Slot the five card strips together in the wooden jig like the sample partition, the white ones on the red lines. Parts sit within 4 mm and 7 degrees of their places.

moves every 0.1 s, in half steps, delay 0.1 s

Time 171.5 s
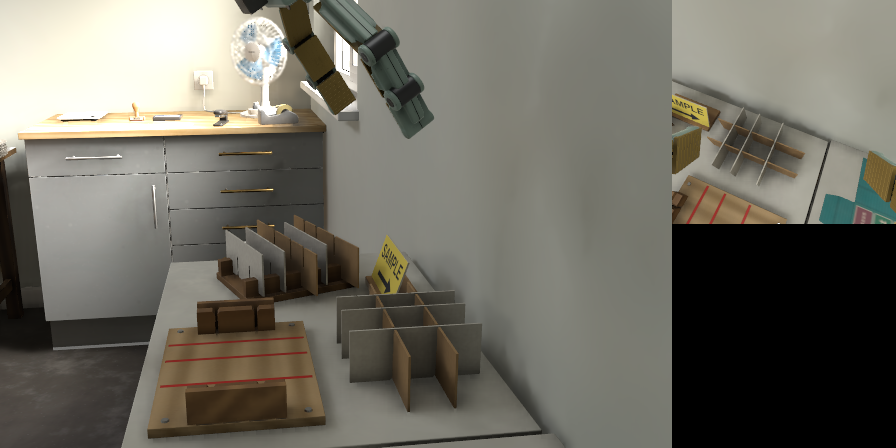C515 R514525452550583523539502408176e394365428

hold
B496500500
B486500500
B471500500
B458500501
B448500501
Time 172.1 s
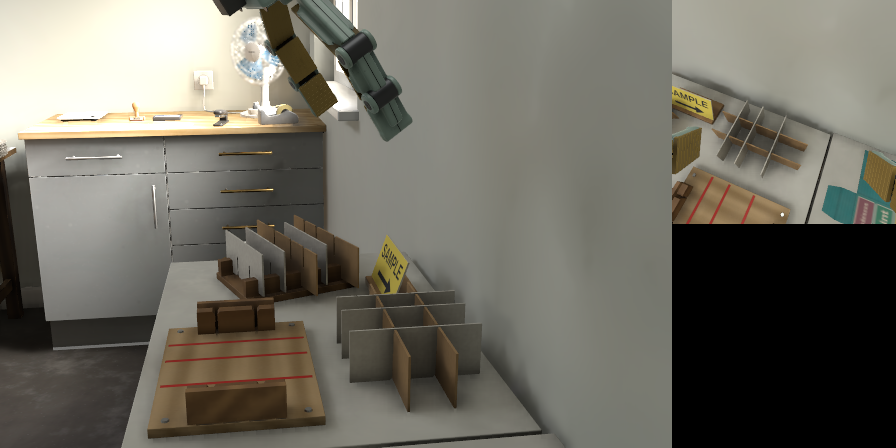C515 R503525451550584523539502408176e384365427

B443500501
B443500500
B447500500
B454500501
B465500501
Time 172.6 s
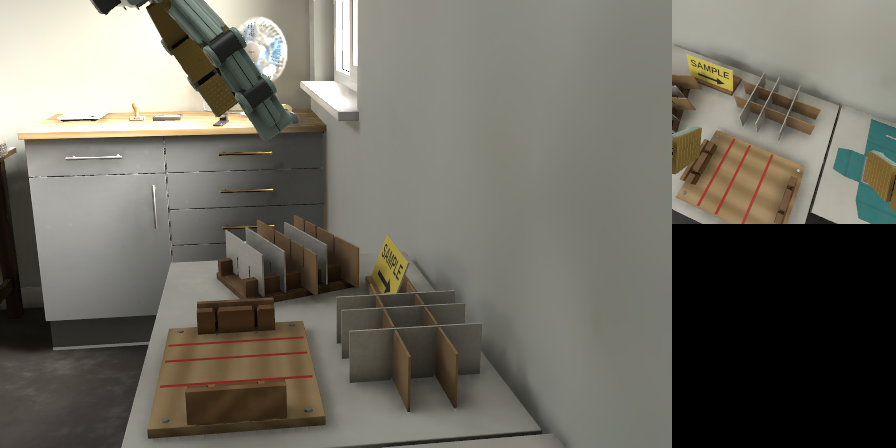C515 R475525448550583523539502408176e355365423

B479500500
hold
hold
hold
hold
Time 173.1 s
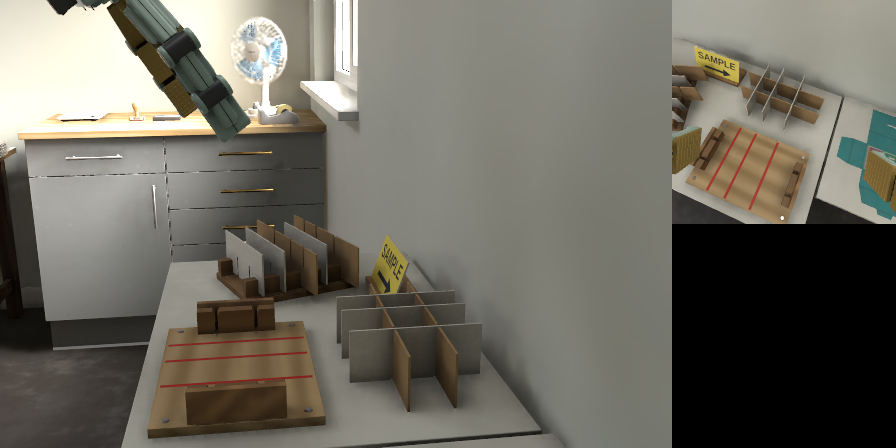C515 R470525447550583523539502408176e350365423

hold
hold
R504500505498498499460
R509500512495494497460
R520504530486488492460
R530508545476482489460
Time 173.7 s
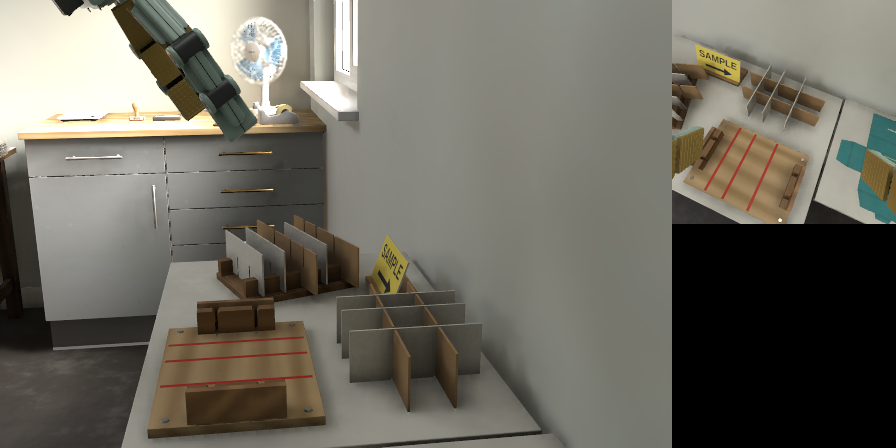C515 R472525450551583521543496410159e352366424

R540512560467476486460
R545512567463474484460
R538508563469478487460
R527502550475482491460
R520498537480486495460
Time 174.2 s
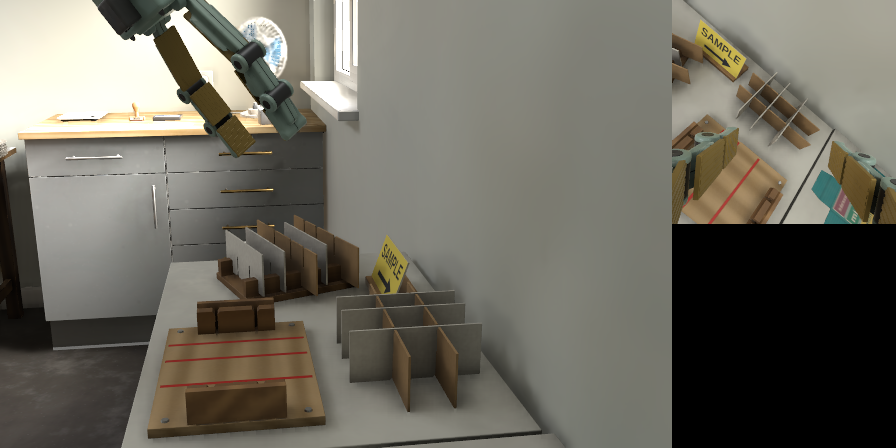C515 R481529465557581509558467426094e360370437

R520498537481488496460
R521504540480488495460
R527512553472482493460
R536516574460474493465
R538524591452472495500
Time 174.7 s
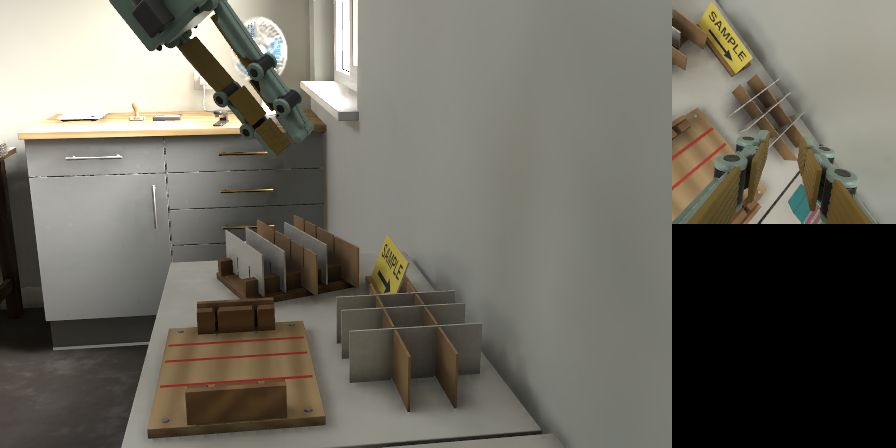C515 R488532478560580498567448447022e366375449

R537528597447474495500
R533532600446474497500
R529536602446474501500
R525540604448476507500
R522546607448478510500
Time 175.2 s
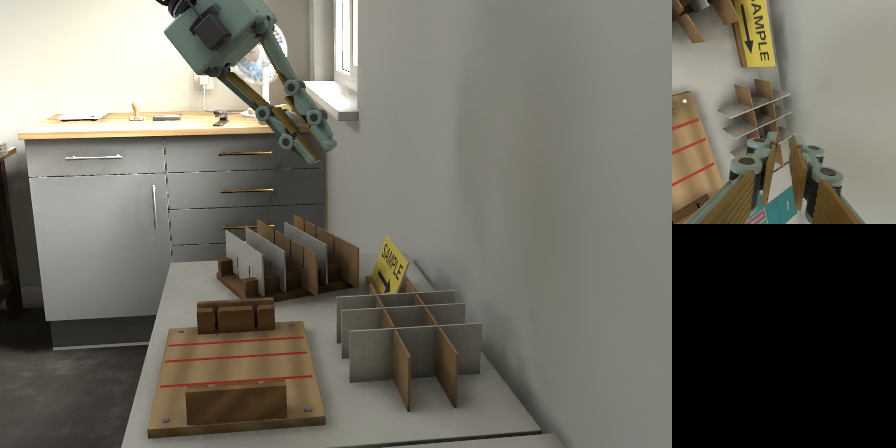C515 R496541504561575474576436494016e379391478

R517550607450482511500
R513552602454484513500
R508552599456484516500
R507554596461486519500
R504556594466488520500
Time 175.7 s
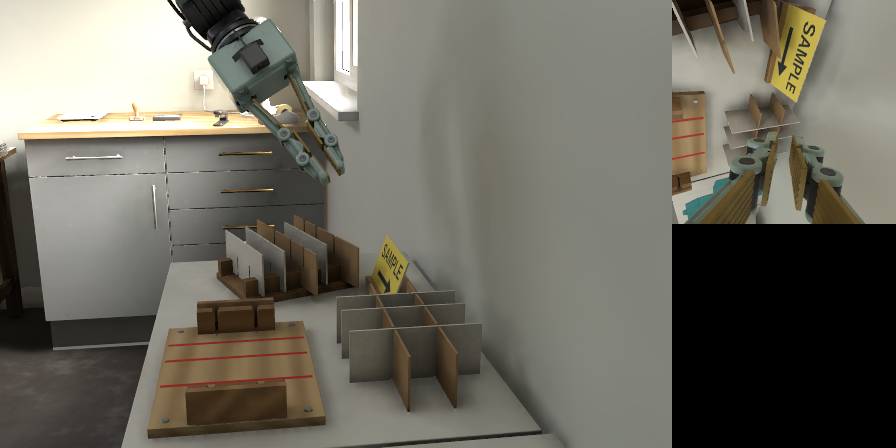C515 R498554532553570452584455529016e389419509

R501556591469490522500
R499554587475490523500
R498554584479492525500
R495552580483492525500
R495554578486492524500
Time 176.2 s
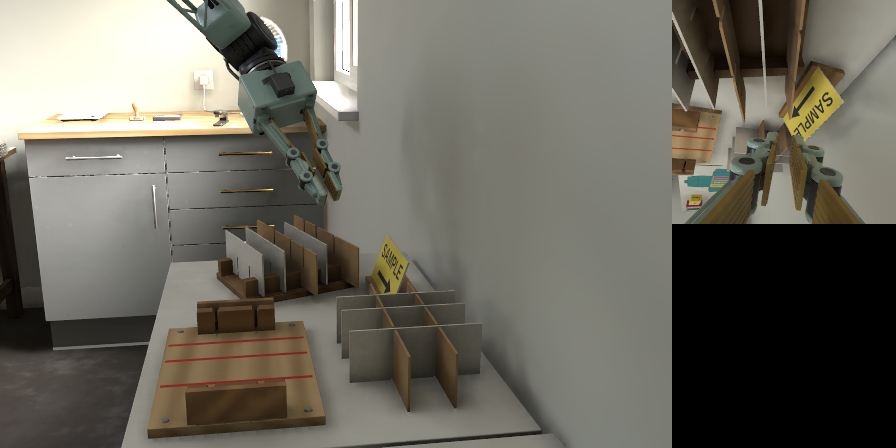C515 R497568555540569439589486542016e395452530

R496546567490492522500
R497534549494494518500
R499520525498496508500
R503506506
R503500502503498499500
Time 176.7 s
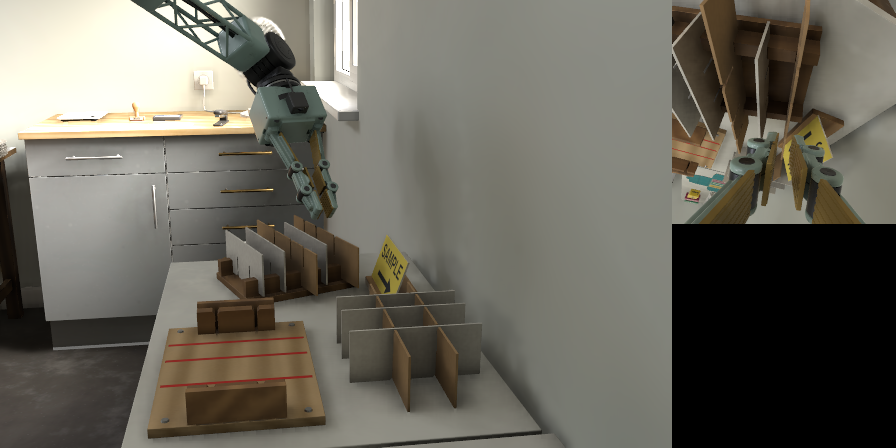C515 R495576566532570436589501546016e397471537

hold
hold
hold
hold
R503498499
R504498500
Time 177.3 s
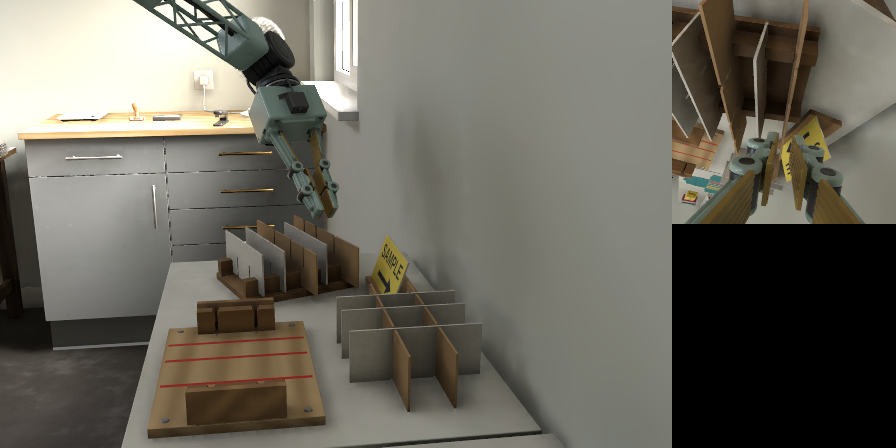C515 R496576566533571437589500546016e397470537

hold
hold
hold
R498510499
R497520498
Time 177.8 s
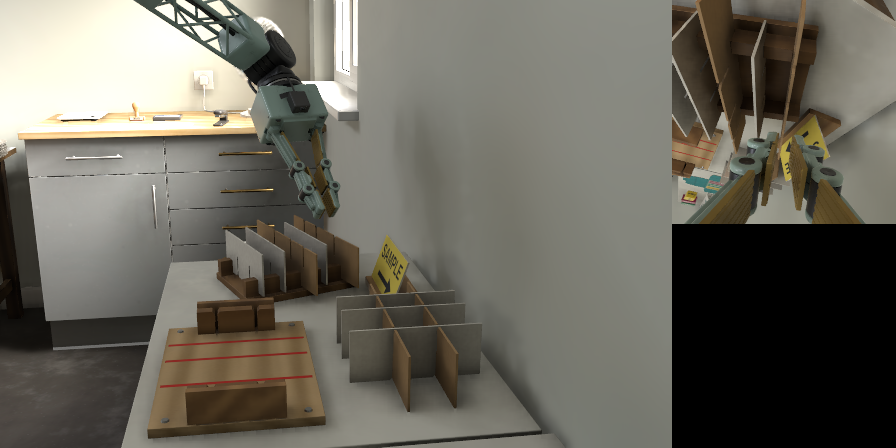C515 R496576566533571437589500546016e398470537

R498540499
R500552500
R500548500
R500528500
R500510500
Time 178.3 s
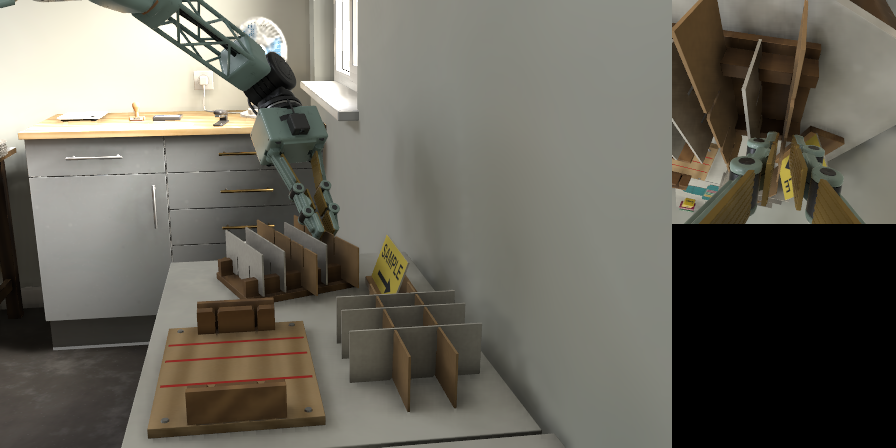C515 R496586566533570437589500546016e399477538

hold
hold
R500500500500500500484
hold
hold
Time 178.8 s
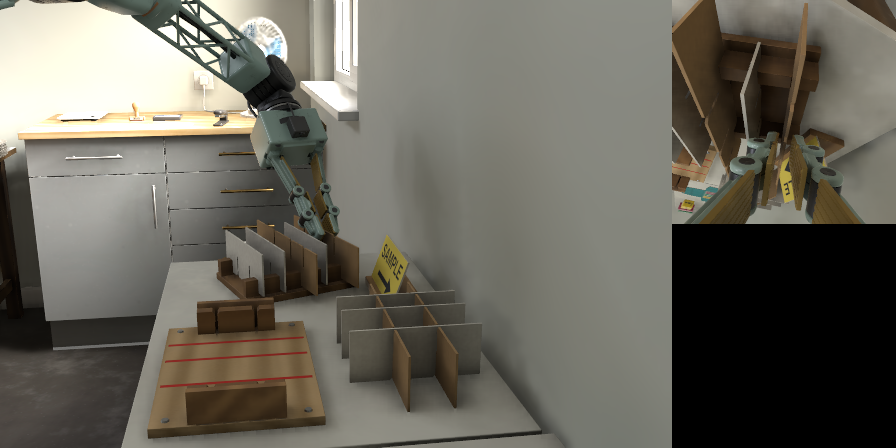C515 R496587566533571437589500546009e399477538

hold
hold
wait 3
R500490500
R500476500
R500446500
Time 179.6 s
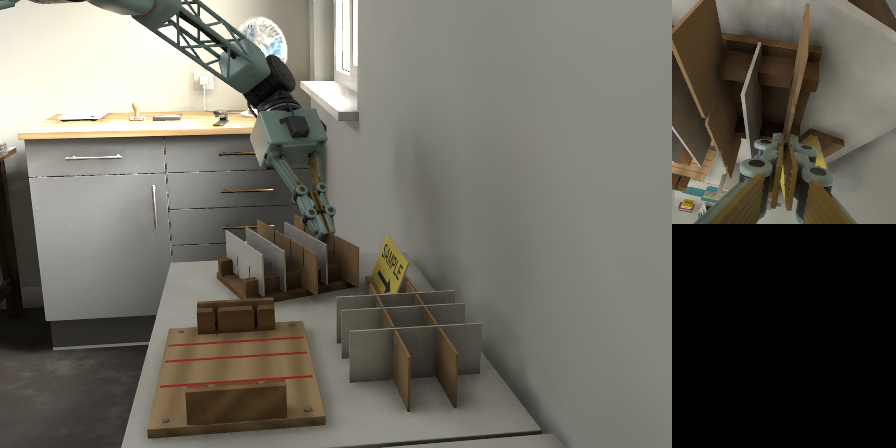C515 R496586566533570437589500547002e398475538

R499420497
R497406489
R494414474500504500500
R489442443499508502500
R483470417499510502500
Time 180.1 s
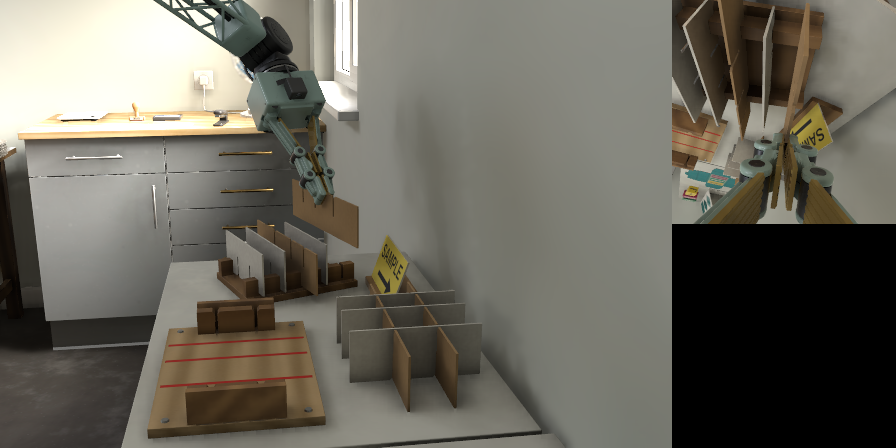C515 R495566562533571438589499546002e396457532

R480490394499512502500
R476496380499516502500
R476498373499516502500
R475498375498516503500
R475498375500516504500
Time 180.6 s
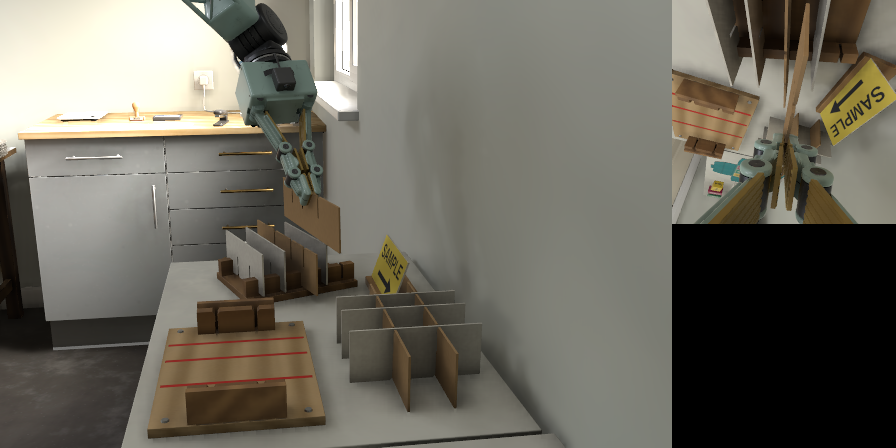C515 R489563532527570434593498537002e397436517

R476500373500518504500
R476500373501518503500
R477500376499516502500
R477500376499516502500
R475500375498516503500
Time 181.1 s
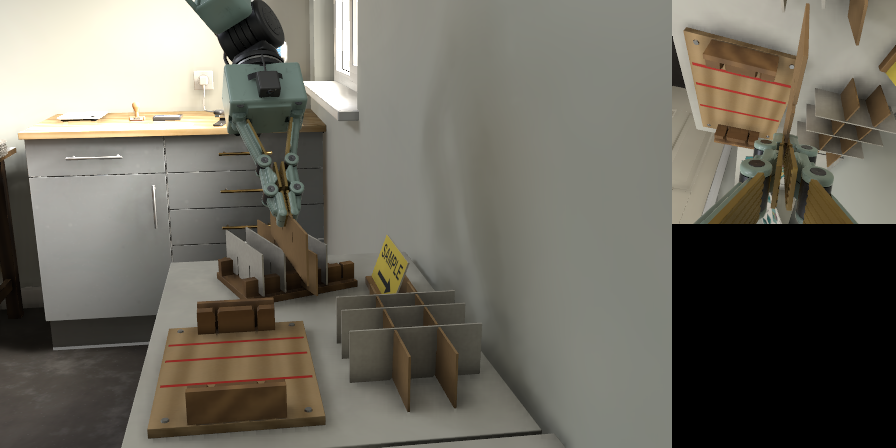C515 R483563499518571432597499525002e400423500

R476502380498514503500
R479508391499514502500
R485522418497512501500
R491538444497508501500
R495548472
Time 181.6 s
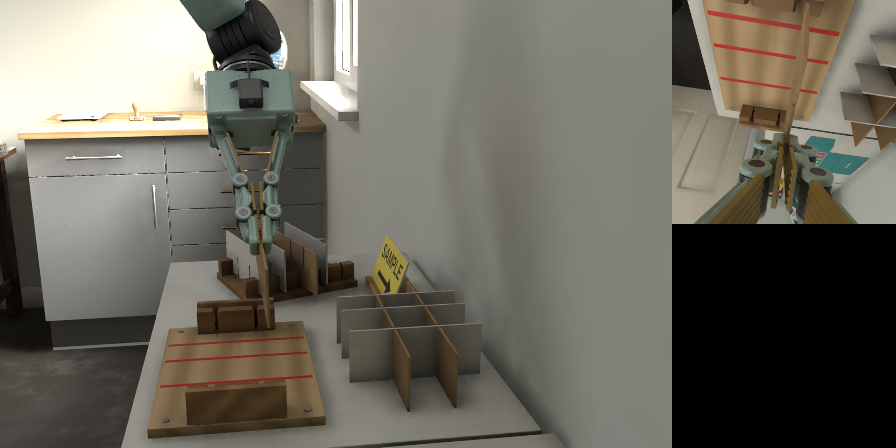C515 R477566472510571431599500514002e404418488

R499548490
R500534500500500500500
R501518503
R502506501
R500502500
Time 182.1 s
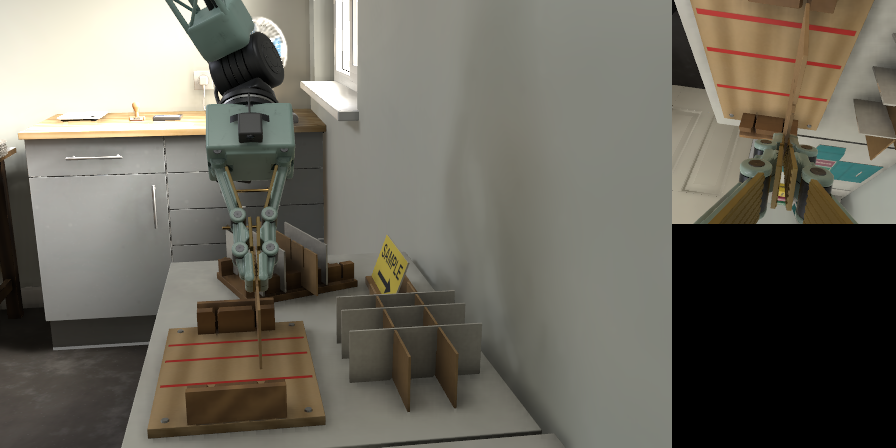C515 R477575470509570429599500513002e407423490

hold
hold
hold
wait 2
R499502502
hold
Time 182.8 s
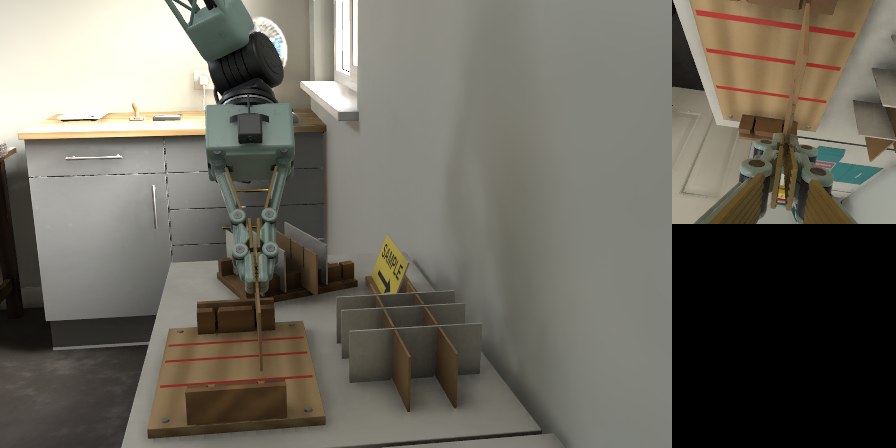C515 R477575470509571430599500513002e407423490

R500500500
hold
hold
R498506499
R498514499
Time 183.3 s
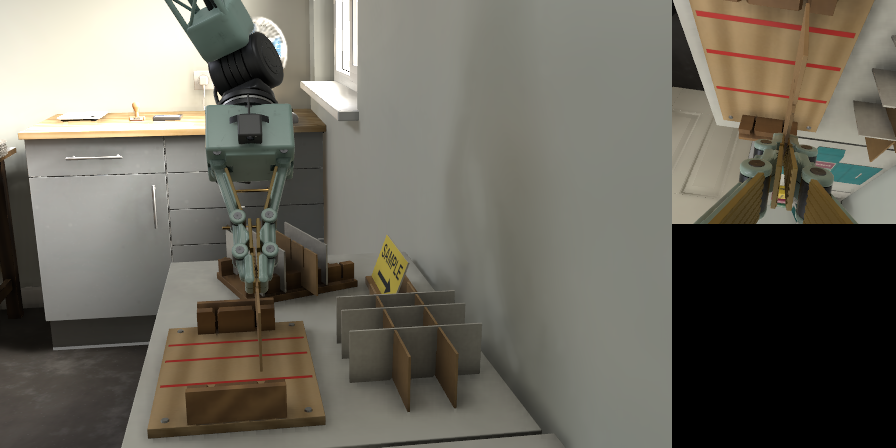C515 R477575470509571430599500513002e407423490

R500520500
R500520500
R500524500
R500528500
R500532500
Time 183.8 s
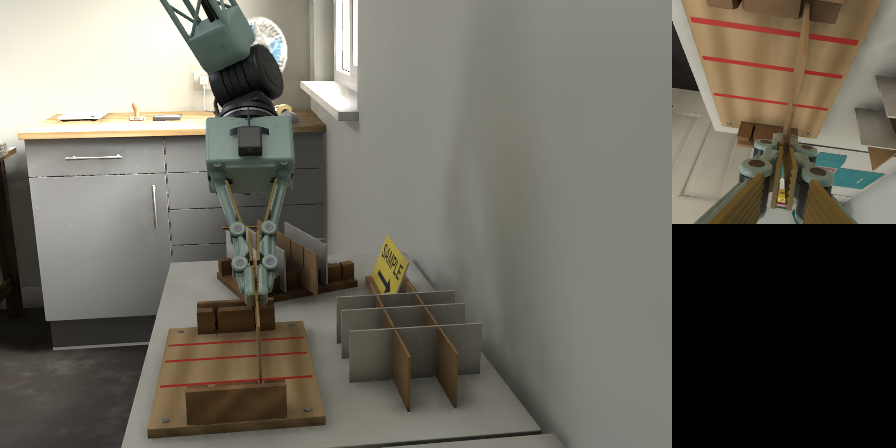C515 R477581470509570430599500513002e410427491

R500532500
R500528500
R500522500
R500514500
R500506500
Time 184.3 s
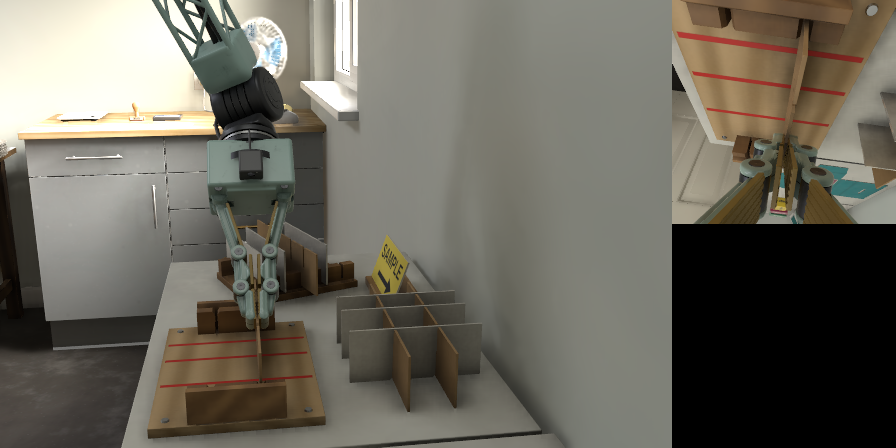C515 R477588470509570429599500513002e412432493

hold
hold
R500502500502500501510
hold
hold
hold
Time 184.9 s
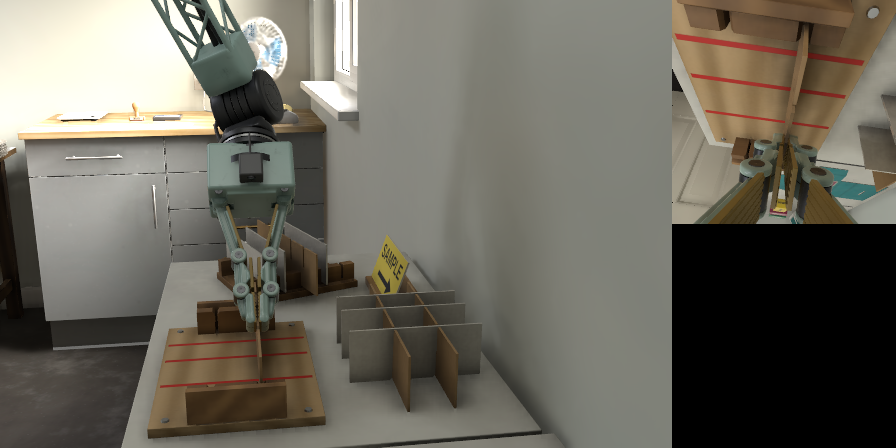C515 R477589470509570430599500513014e412432493

hold
R500490500
R500476500
R500448500
R500428504
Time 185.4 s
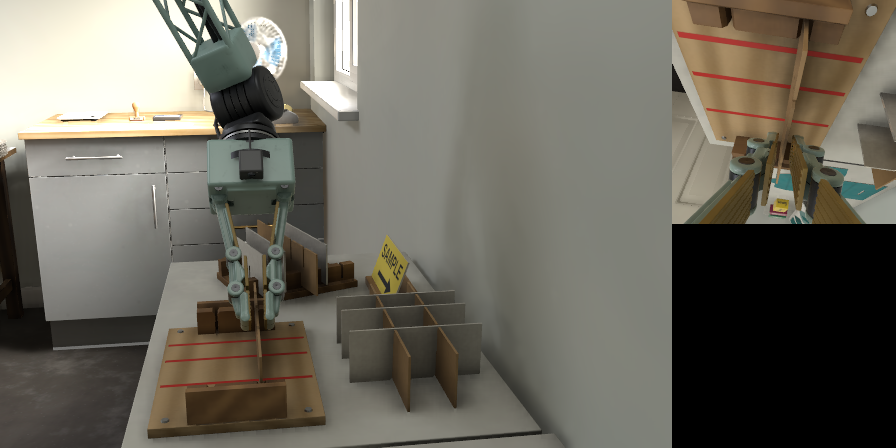C515 R477585470509571430599500513016e410428491

R501430519500498500500
R502450540500496500500
R502476573498492499500
R502494600497490501500
R503502619497488501500
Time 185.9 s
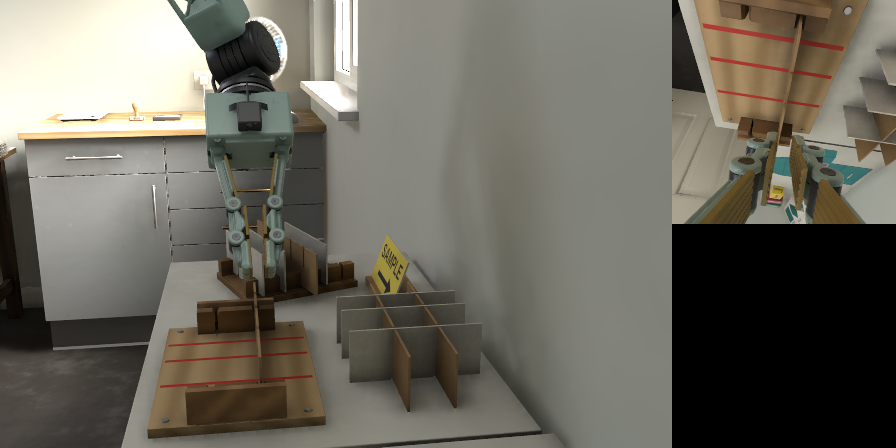C515 R477572481513572431598500518016e403423496

R505502623498486499500
R503500627501484498500
R502504628503484499500
R504504629502484501500
R505502628500484500500
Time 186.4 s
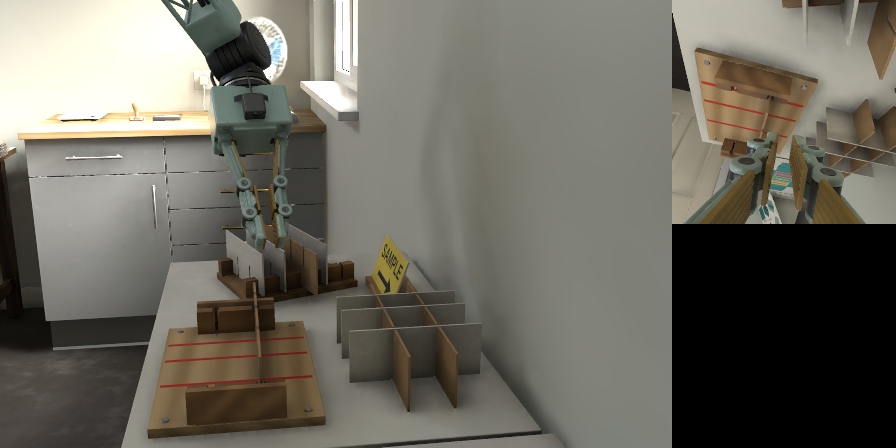C515 R478572517521571433595501531016e396432514

R505502628501484498500
R503502627504484498500
R504504622503484499500
R503508610503484499500
R505514584501488498500
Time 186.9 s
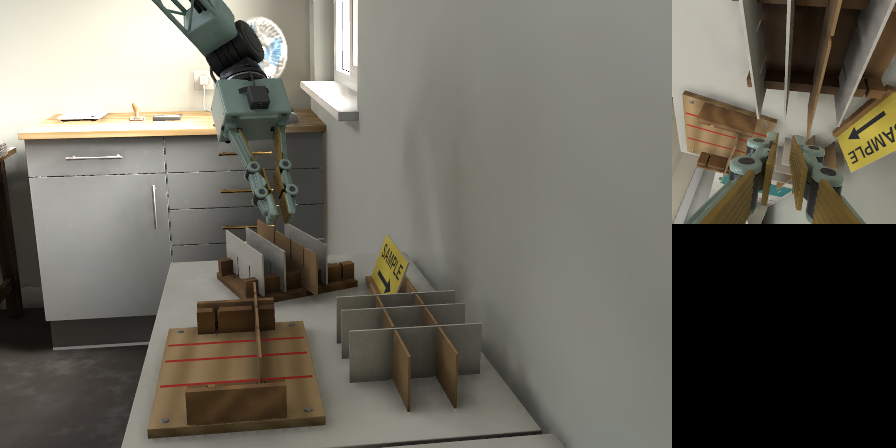C515 R478572547528572436591501542016e391445529

R502520557502492497500
R504520530
R501512510501496498500
R502504501
hold
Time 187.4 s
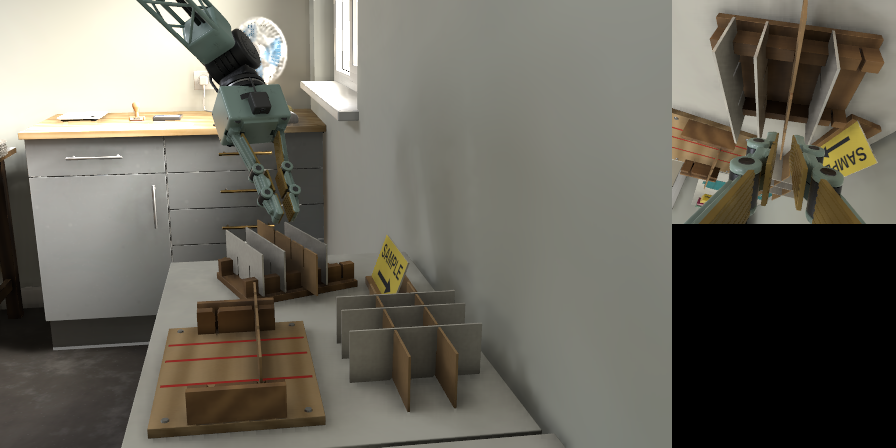C515 R479576557532571438589501546016e390450534

hold
R500508500
R500520500
R500542500
R500554500
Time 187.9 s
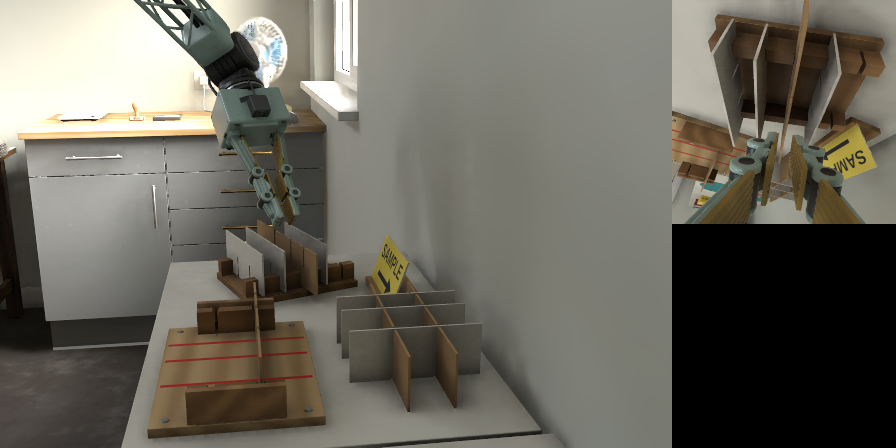C515 R479578557532572438589500546016e390453534

R500548500
R500530500
hold
R500504500
hold
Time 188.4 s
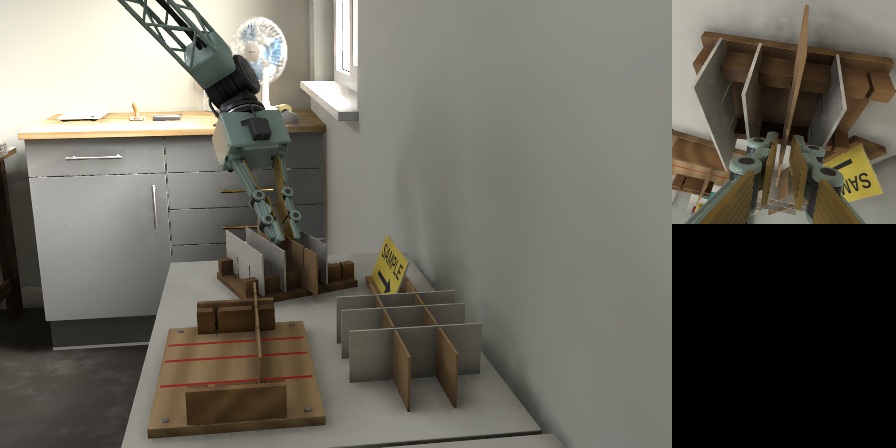C515 R479587557532571438589500546016e391457536

R500500500502500501484
hold
hold
hold
hold
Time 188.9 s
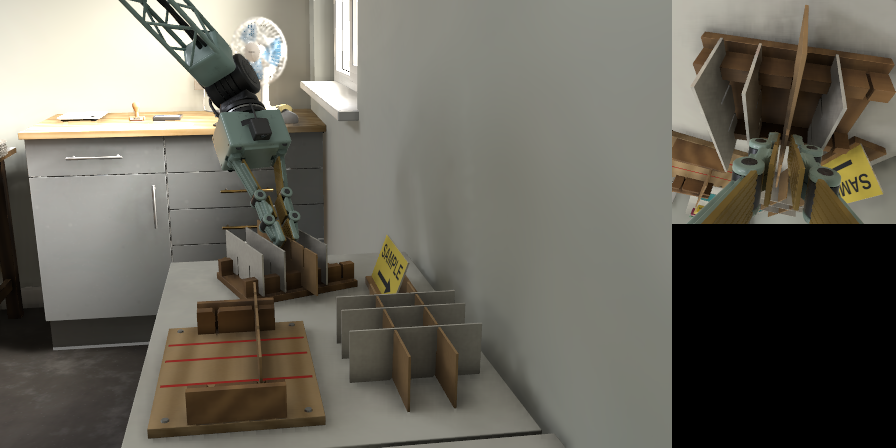C515 R479587557532572438589500546002e392457536

hold
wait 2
R500490500
R500476500
R499446502
R500422500
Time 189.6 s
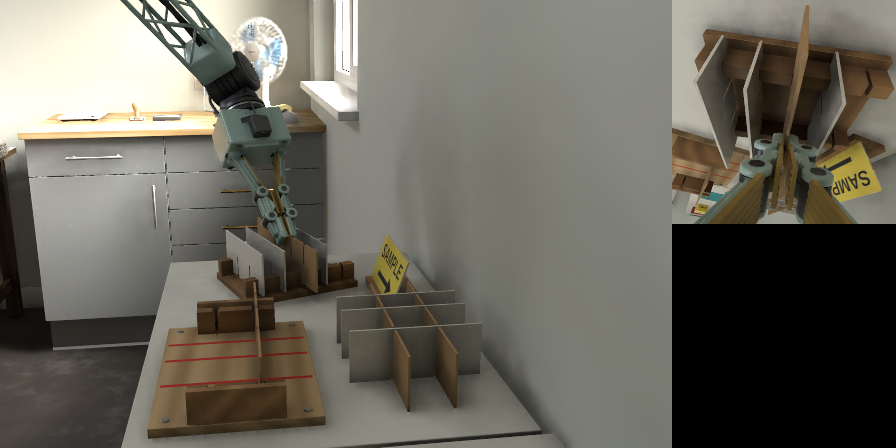C515 R479584557532572439588500547002e390453534

R498408492500496500500
R498416483500488500500
R496440467498474499500
R495468453498460499500
R492488442498452499500
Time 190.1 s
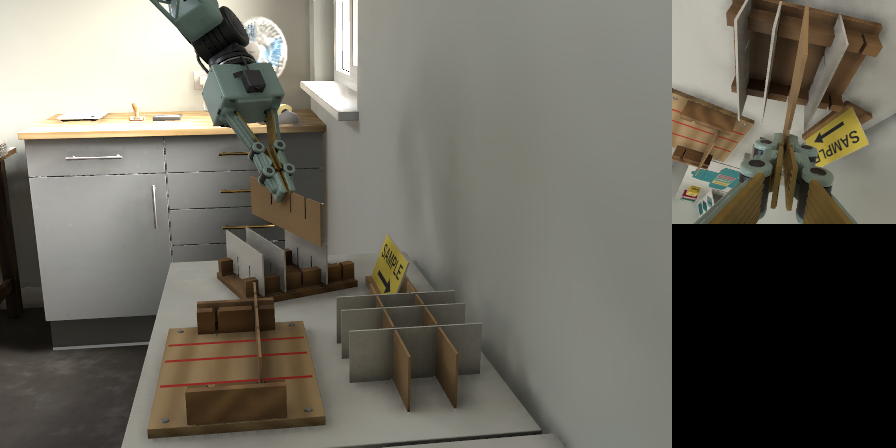C515 R479564552541572444581499559002e383431525

R490494441499448502500
R490498441501448503500
R489498438501448505500
R490498441501452505500
R491500447500458504500
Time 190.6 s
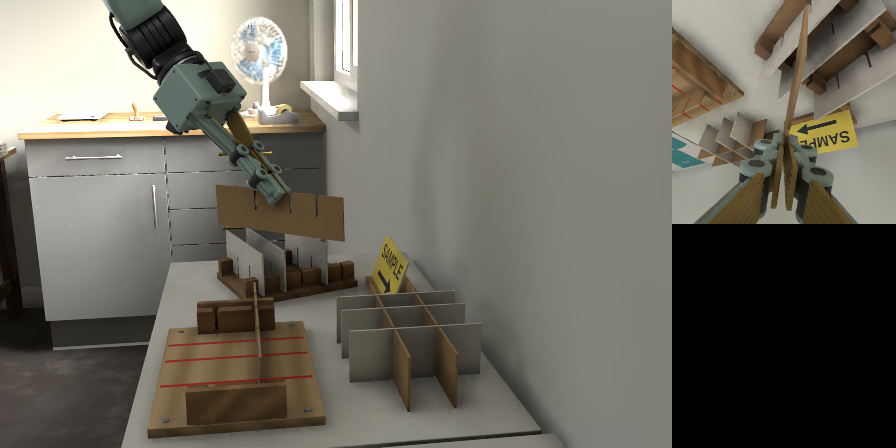C515 R476563537564571470543499590002e375407507

R495500453499462502500
R494500458499464502500
R493500459499466502500
R493500464499468502500
R495500465501470503500
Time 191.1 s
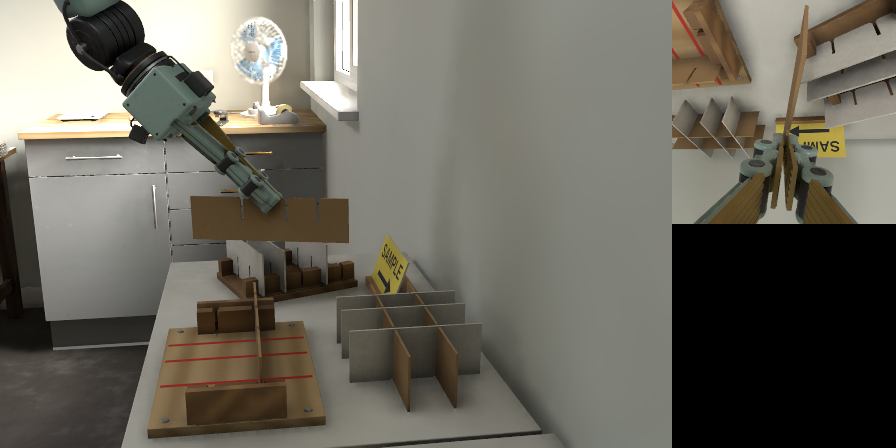C515 R474563525570571493510500600002e376397493

R495500465501470503500
R495500465499470502500
R495500465500470500500
R495500465502470501500
R495500465502468501500
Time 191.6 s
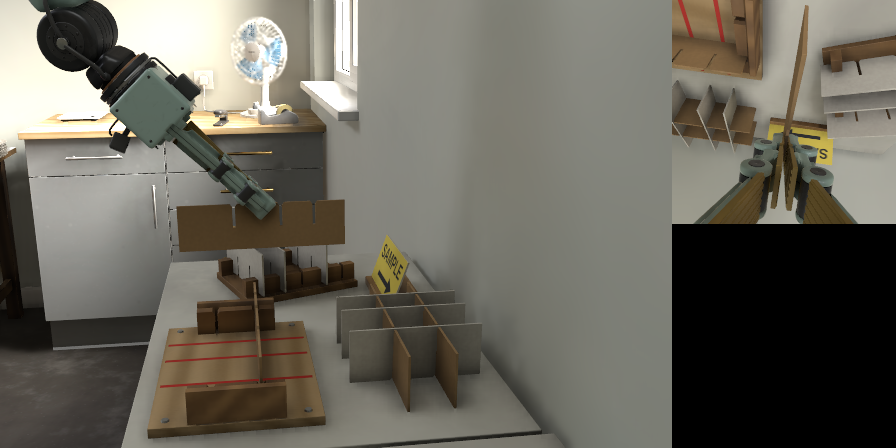C515 R473563516569571512482501598002e380393478

R495500465502468501500
R495500465500468500500
R493500464499468502500
R495500465501466503500
R496500463502466501500
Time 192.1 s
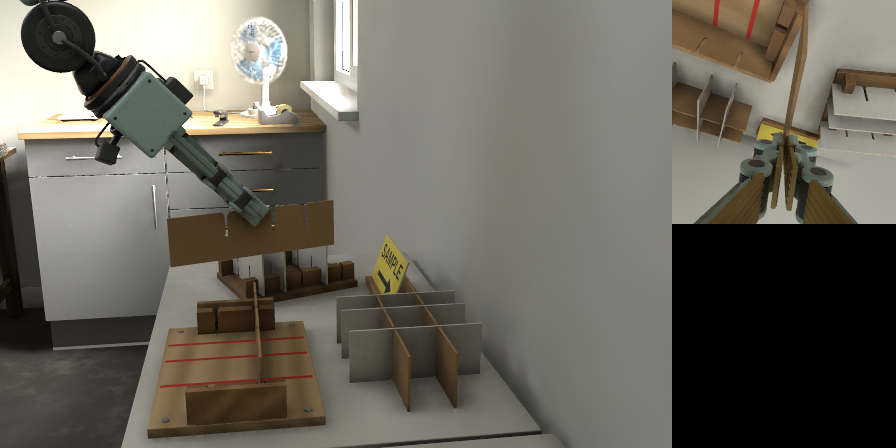C515 R471563506562572531455501589002e386390462

R495500460502464501500
R494498462502464501500
R495498460502464501500
R497500461502464501500
R497500461502464501500
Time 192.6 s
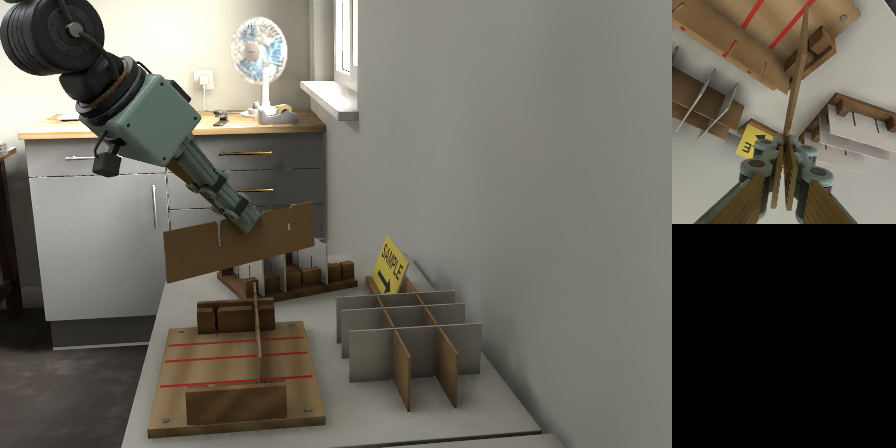C515 R469563496549572549429501571002e393390443

R495500460502464501500
R493500459500462500500
R494500458500462500500
R494500458500460500500
R495500456502460501500
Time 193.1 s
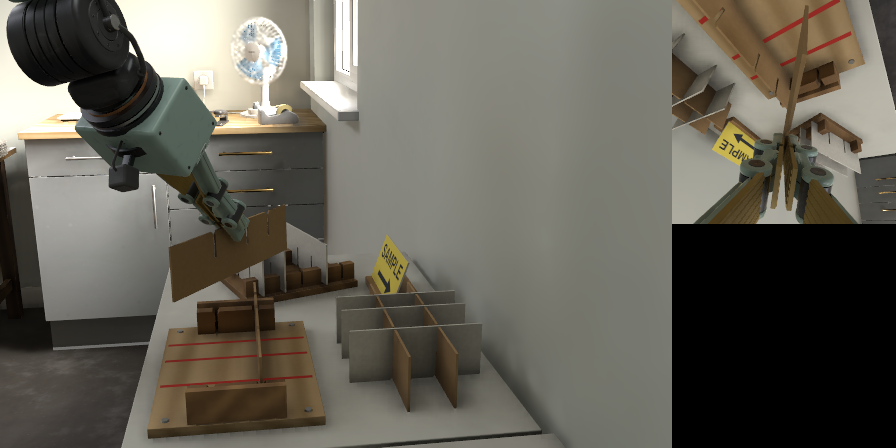C515 R466563485531572562410501544002e399393427

R495500453502458501500
R494500450500456500500
R492504445500452500500
R492510445499450502500
R494524455501458503500
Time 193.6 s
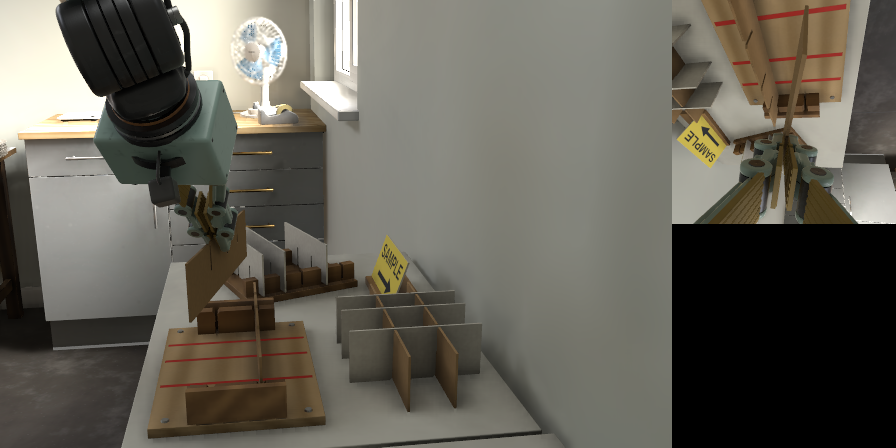C515 R464564471504572569400501505002e407399414

R496540470499472502500
R500548488501486498500
R501544498
R502532501
R502516501
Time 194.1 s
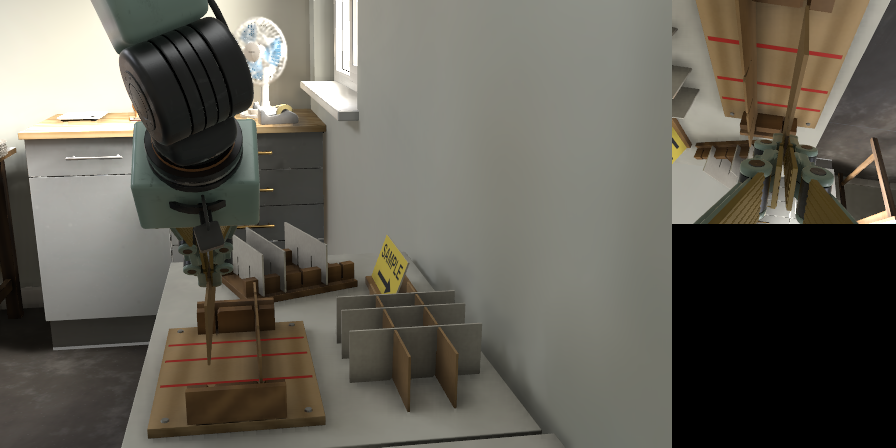C515 R463574465490571570401500486002e417410410

hold
hold
R500502500
R501508503
R501514503
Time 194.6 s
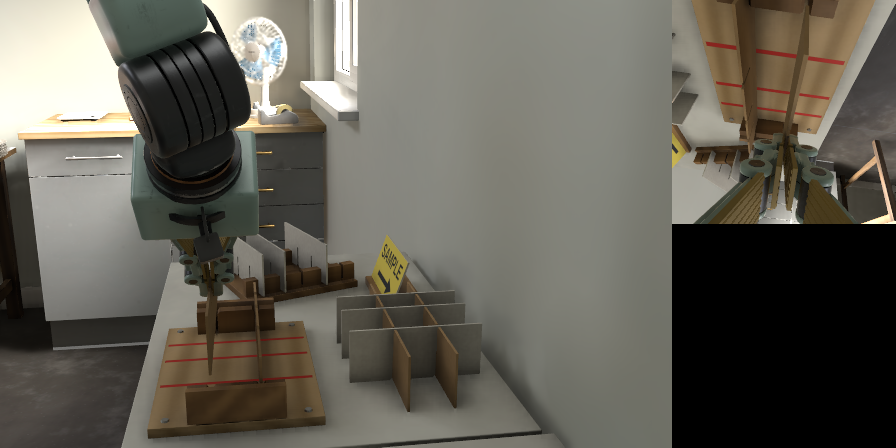C515 R463575465491572569401500487002e417410411

R501518503
R500520500
R500524500
R500526500
R500532500497500501500
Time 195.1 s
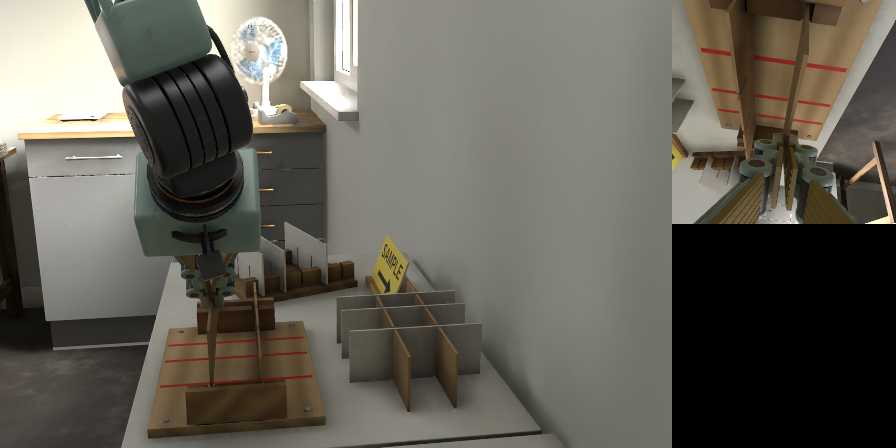C515 R463580465491571570401500487002e421414410

R501534503
R502528501
R502524501
R500514500
R500508500
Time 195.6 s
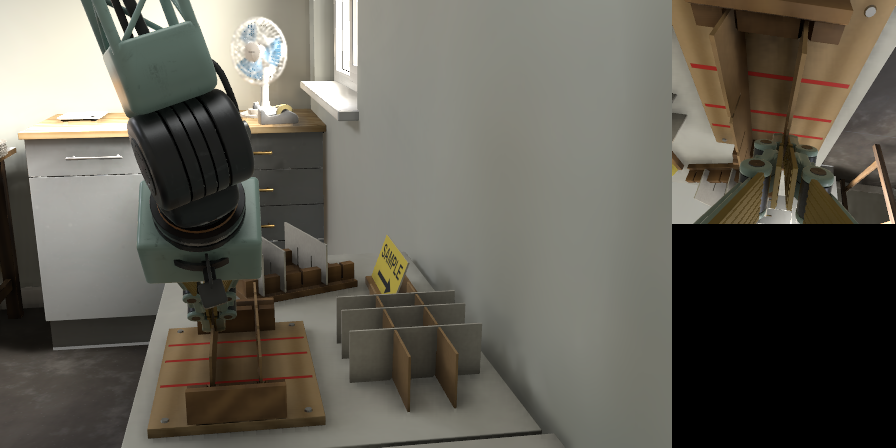C515 R463588466491572569401500487002e424419411

hold
hold
R500500500500500500500
hold
hold
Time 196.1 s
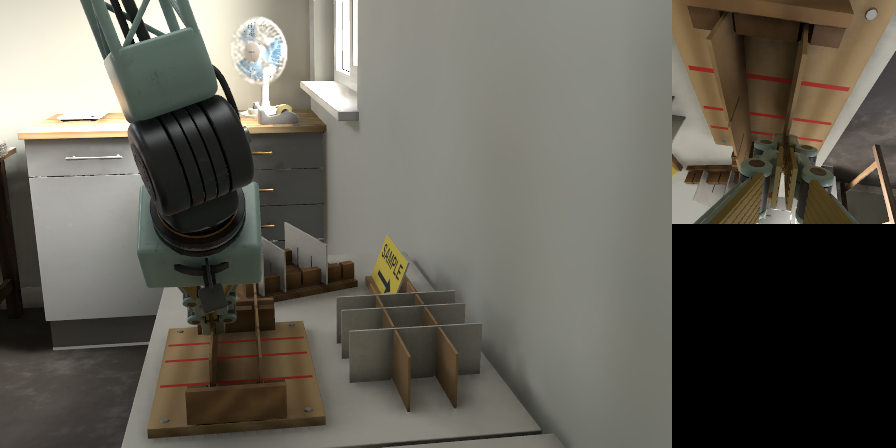C515 R463588465490572569401499487002e425419411

hold
R500500500500500500510
hold
hold
hold
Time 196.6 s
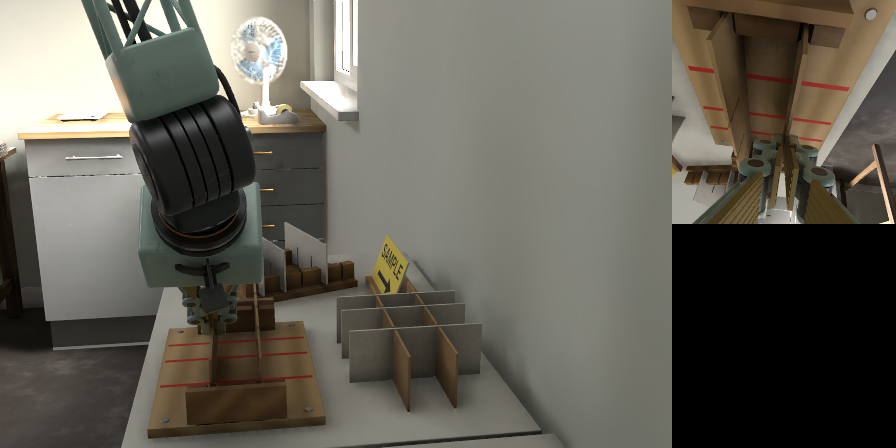C515 R463588465490572569401499487016e425419411

R500496500
R502488501
R502470501501500498500
R502444501
R499428506500498500500
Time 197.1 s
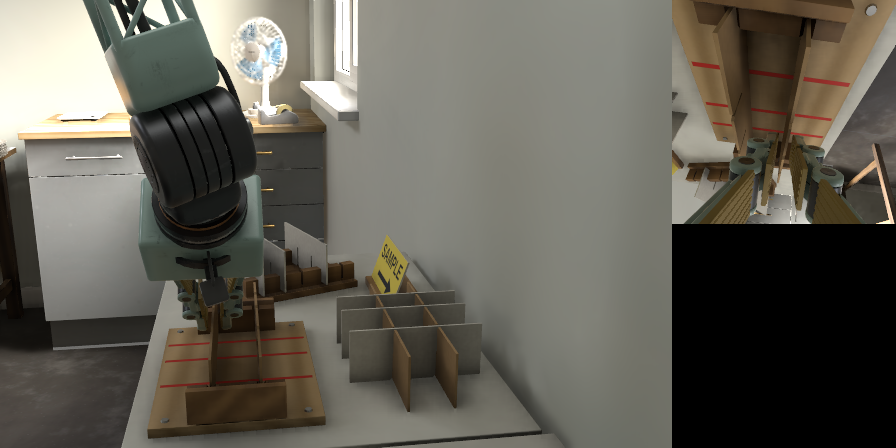C515 R463584466491572569401500487016e421414411

R500436523
R501458547500494500500
R500482576500490500500
R502494598500486500500
R501500611497486501500
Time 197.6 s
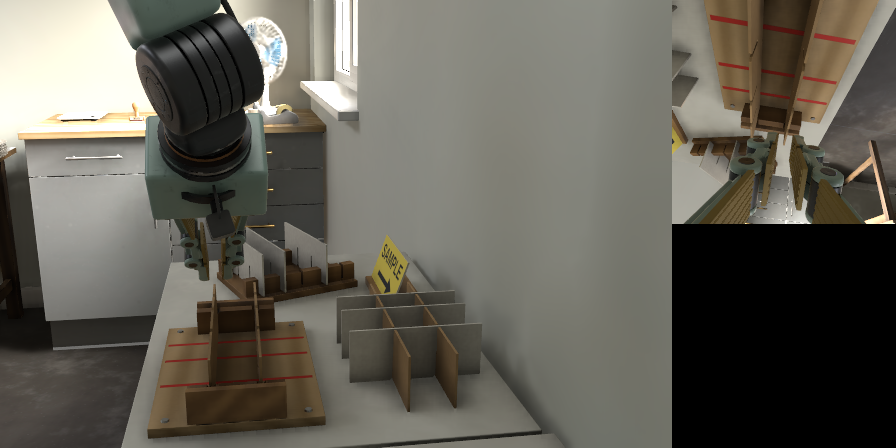C515 R463572478487573567402500481016e416408422

R501500614498486499500
R500500616501486498500
R500502616501486498500
R500502616501488498500
R501500618501488498500
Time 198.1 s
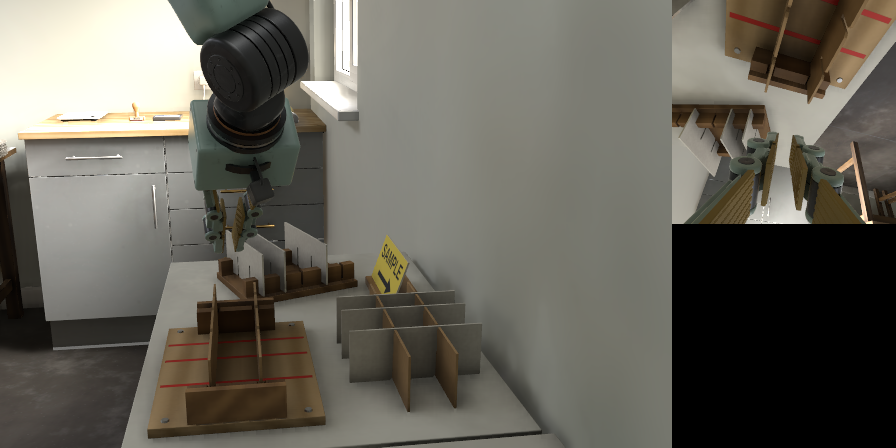C515 R464572508478575563405499467016e417412444

R502500617501488498500
R501500614501488498500
R500502608501488498500
R501506595502490497500
R501516570504494498500
